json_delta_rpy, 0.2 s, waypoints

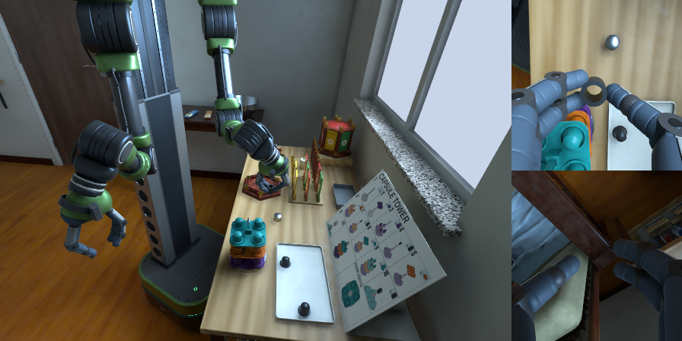R 309 -500 261, -1 0 -100, 9 100 0, 30, tips 0 -24 145, 12 23 147, -12 23 147. L 483 -29 210, -16 30 -94, 92 40 -3, 15, tips 0 16 146, 12 -16 147, -12 -17 147. Base. Camera 809 -675 722, -44 73 -53, 85 53 3

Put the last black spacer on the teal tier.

{"right": {"position": {"x": 0.0, "y": 0.3, "z": 0.1}, "thumb": {"thumb_x": 0.0, "thumb_y": -0.1, "thumb_z": 0.0}, "index": {"index_x": 0.0, "index_y": 0.8, "index_z": 0.0}, "middle": {"middle_x": 0.0, "middle_y": 0.1, "middle_z": -0.1}}, "left": {"position": {"x": 0.6, "y": -70.2, "z": 5.9}, "rotation": {"roll": 0.4, "pitch": -0.9, "yaw": -8.0}, "grip": 0.00, "thumb": {"thumb_x": 0.0, "thumb_y": -4.7, "thumb_z": -1.4}, "index": {"index_x": 0.0, "index_y": 3.1, "index_z": -1.0}, "middle": {"middle_x": 0.0, "middle_y": 5.8, "middle_z": -1.9}}, "base": {"forward": 0.1, "left": 0.0, "turn_left": 0.0}}
